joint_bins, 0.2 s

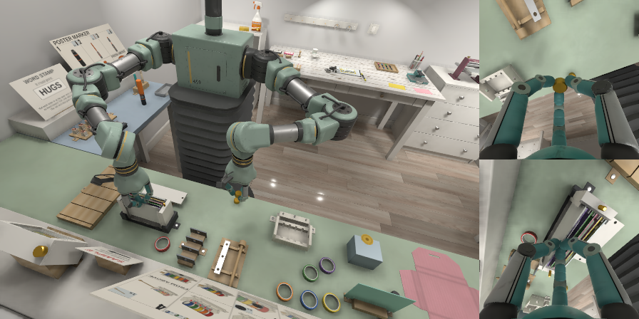R joints 88 12 -98 72 -120 97 30, 578 -39 125, 2 0 -100, -100 0 -2, 0, tips 0 -7 146, 6 5 145, -4 5 146. L joints 84 52 -90 114 -129 106 -55, 449 255 144, 1 0 -100, 11 -99 0, 20, tips 0 19 146, 14 -8 147, -15 -9 145. Torso joints 416. Base. Camera 911 360 742, -71 -17 -68, -29 95 6

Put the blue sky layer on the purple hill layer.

128 128 128 127 128 128 127 53 128 128 128 128 128 128 128 128 128 128 128 128 128 128 128 128 9 128 128 128 128 128 128 128 128 128 128 128 128 128
